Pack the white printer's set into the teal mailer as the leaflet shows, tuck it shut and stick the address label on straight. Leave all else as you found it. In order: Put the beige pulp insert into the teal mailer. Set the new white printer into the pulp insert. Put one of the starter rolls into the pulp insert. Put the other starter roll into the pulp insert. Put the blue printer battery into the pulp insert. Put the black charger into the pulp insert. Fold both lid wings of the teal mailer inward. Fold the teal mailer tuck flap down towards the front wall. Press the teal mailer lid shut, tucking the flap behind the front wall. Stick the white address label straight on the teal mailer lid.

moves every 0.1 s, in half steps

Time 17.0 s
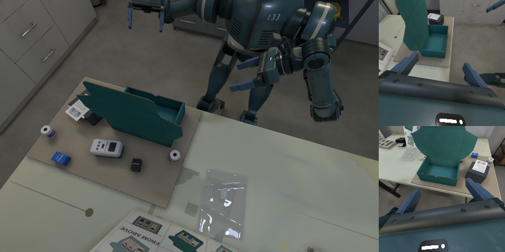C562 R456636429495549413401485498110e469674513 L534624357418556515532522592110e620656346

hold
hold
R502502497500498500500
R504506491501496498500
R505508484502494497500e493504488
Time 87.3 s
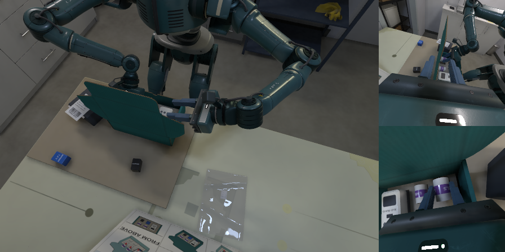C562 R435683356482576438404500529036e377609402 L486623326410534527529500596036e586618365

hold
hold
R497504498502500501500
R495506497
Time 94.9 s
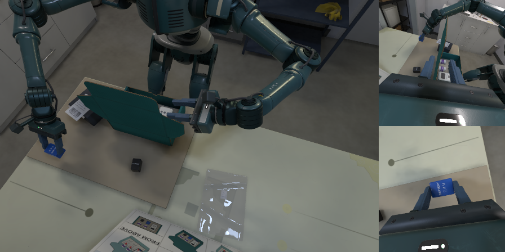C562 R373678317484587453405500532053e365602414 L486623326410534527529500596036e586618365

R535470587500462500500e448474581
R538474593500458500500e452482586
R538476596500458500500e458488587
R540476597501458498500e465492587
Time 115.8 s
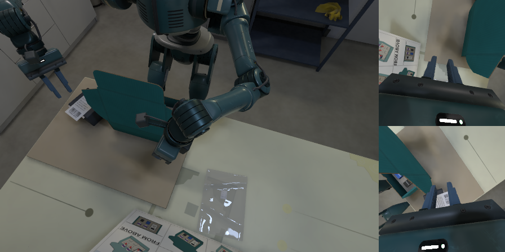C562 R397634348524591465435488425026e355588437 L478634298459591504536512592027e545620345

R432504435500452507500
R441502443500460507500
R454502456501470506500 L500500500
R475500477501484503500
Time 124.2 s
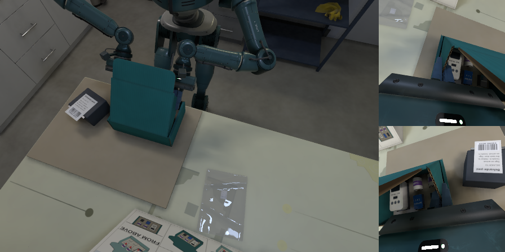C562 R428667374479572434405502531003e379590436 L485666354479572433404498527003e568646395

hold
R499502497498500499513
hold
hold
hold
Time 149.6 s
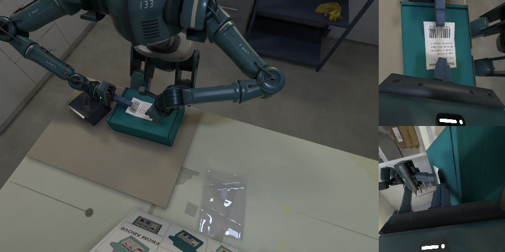C562 R441674366591530473471595509000e331626417 L459675357451582530553500585000e560627354

L500510500
L500508500
hold
hold
hold
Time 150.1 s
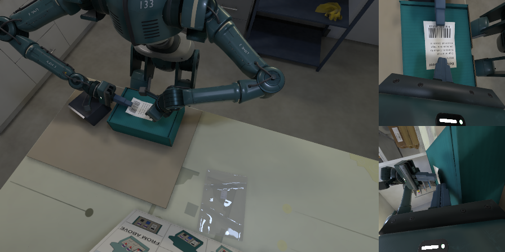C562 R441674366591531473470595508000e331626417 L459676357451581530553501585000e560628354

R497496501500500500512
R497492501
hold
R494500501
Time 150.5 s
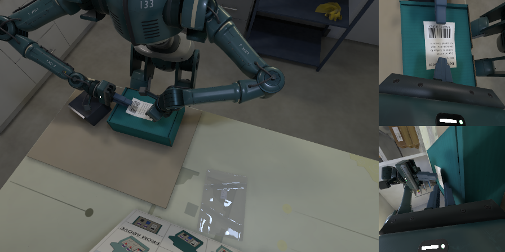C562 R441673366591531473470595508012e331625417 L459676357451581530553501585000e560628354

R485500505
R476500508
R461498513502500501500
R447498516
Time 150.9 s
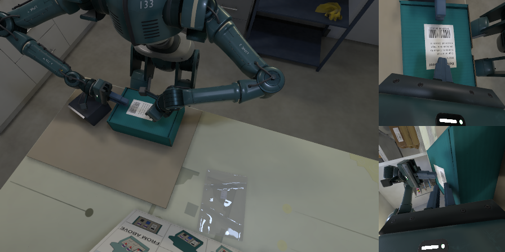C562 R436672368591531473470595508012e329623422 L459676357451581530553501585000e560628354

R430502519502500504500
R419510522503502509500
R437518517503500509500
R458532513503500509500
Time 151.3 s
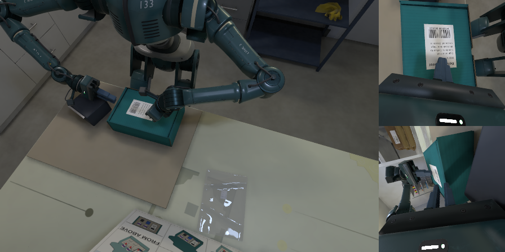C562 R423673372589536473465593510012e326617432 L459676357451581530553501585000e560628354

R478546505502500511500
R483558504503500509500
R487558501
R494502498501500498500 L494502498501500498500
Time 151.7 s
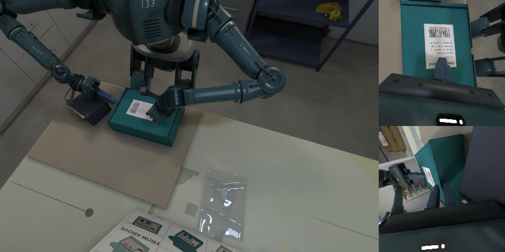C562 R423676372585547475455588514012e326612428 L460676357450581530553501585000e560628354

hold
R503492499
L497502501
hold
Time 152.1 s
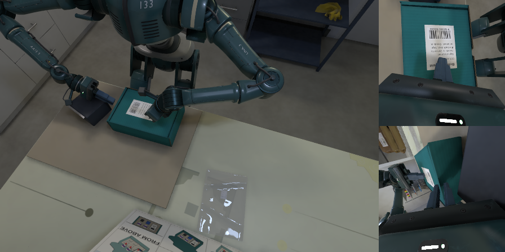C562 R421676372585547475455588514012e326611428 L459676357450581530553501585000e560628354

R506498502498500496524
R507496500500500504500
R511492498501500513500
R518492495504500517500
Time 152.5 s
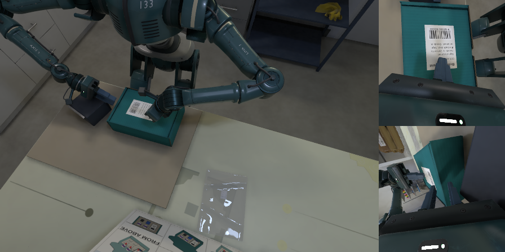C562 R422676372583549475453587514029e326607425 L459676357450581530553501585000e560628354

R520498494504500517500
R520502494504500512500
R519504493502500508500
R513504494
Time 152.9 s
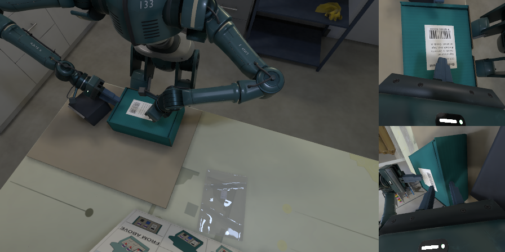C562 R426676371577559477443580517036e331598413 L459676357450581530553501585000e560628354

R509500497
R511500498
hold
hold
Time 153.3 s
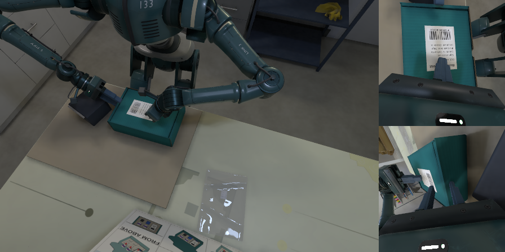C562 R427676370576560477442580517036e332597411 L459676357450581530553501585000e560628354

hold
L498504503
L497504505
L490506508
L482506510501502498500
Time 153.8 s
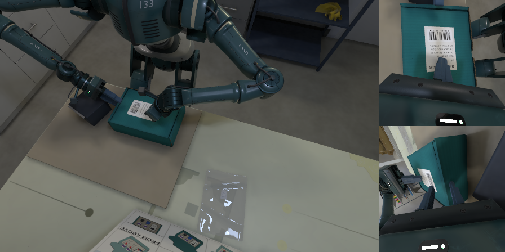C562 R427676370576560477442580517036e332597411 L458676358450582530553501585000e560628353

L476506511
L475506510500500500500
L475506510
L473506509
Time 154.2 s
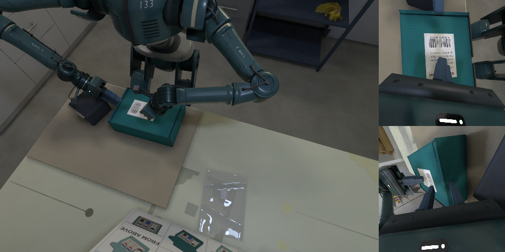C562 R427676370576560477442580517036e332597411 L455676359451582530553500585000e555629351

L473506509
L473506509
L473506509
L473506509
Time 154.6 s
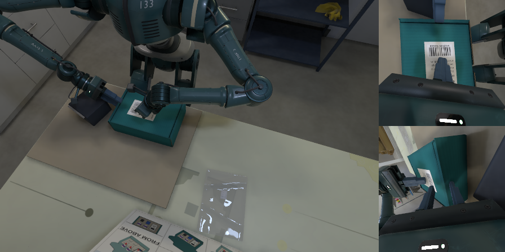C562 R427676370576560477442580517036e332597411 L449676361451582530553500585000e550631348

L474506507
L476506508
L474506507
L474506507
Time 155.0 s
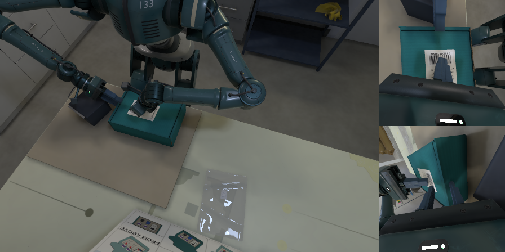C562 R427676370576560477442580517036e332597411 L445676363452582530553500585000e546633346

L473506509
L476506508
L478506508
L482506505
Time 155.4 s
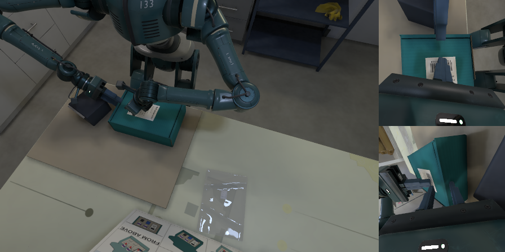C562 R427676370576560477442580517036e332597411 L440676364451582530553500585000e541634344

hold
L492506502
hold
hold
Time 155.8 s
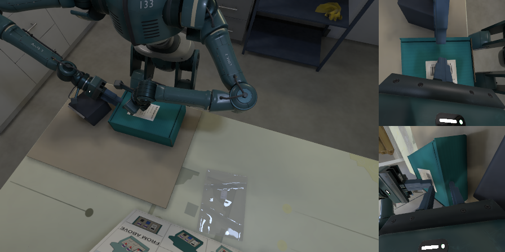C562 R427676370576560477442580517036e332597411 L438676365451582530553500585000e540634344

R494488501 L498492499
R485474505500500500504 L504478498500500500540
R470456509 L517464492
R457442515 L534460484501500503500
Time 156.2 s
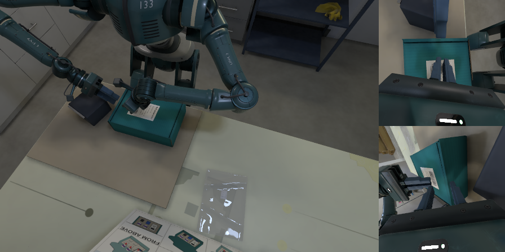C562 R424671371576560477442580517040e330593417 L440672364451582530553500585011e541632343

R449432517499498497500e471484605 L552460474502500504500
R446430517e471510619 L568464468504500505500
R443430518e479532622 L575468465504500505500
R443432518e488548614 L575468465504500505500
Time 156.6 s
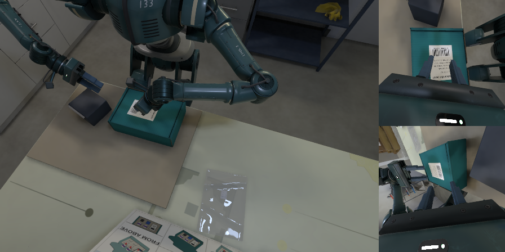C562 R414658374577559477443581516040e325593441 L451664358449580532553500585040e556626350

R450442515e495552592 L575468465502500504500
R461456513e501544560 L572470466502500504500
R478476508502500501500 L562474471502500504500
L547480478503502502500
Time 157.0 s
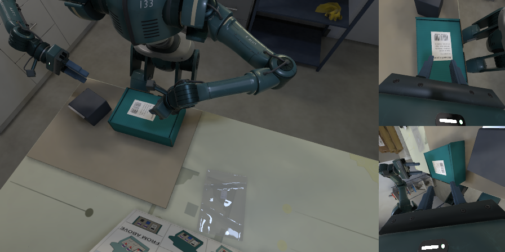C562 R404646378577560477443580516040e325602455 L469657350445577533553501585040e568620359

L526490488
R498500499
L500500500
hold
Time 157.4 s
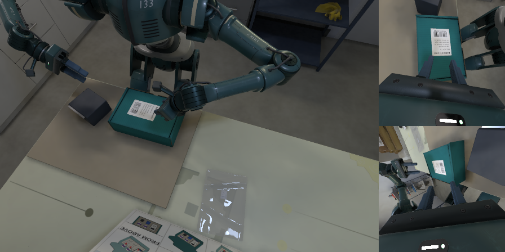C562 R404646378577560477442580516040e325602455 L472655349446577534553500585040e570619361

hold
hold
R501500498
R500500496
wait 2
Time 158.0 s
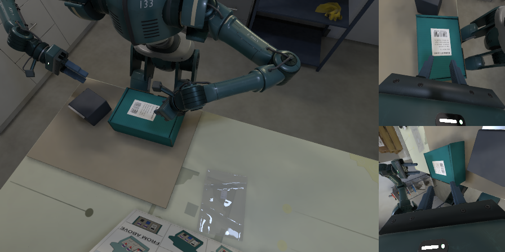C562 R404646377577560477442580516040e325602455 L472655349446577534553500585040e570619361

hold
hold
hold
hold
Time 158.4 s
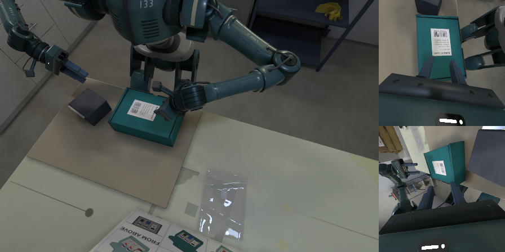C562 R404646377577560477442580516040e325602455 L472655349446577534553500585040e570619361

hold
hold
hold
hold
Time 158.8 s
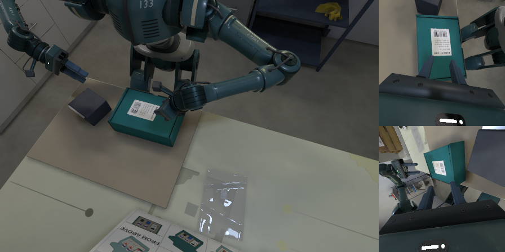C562 R404646377577560477442580516040e325602455 L472655349446577534553500585040e570619361

done
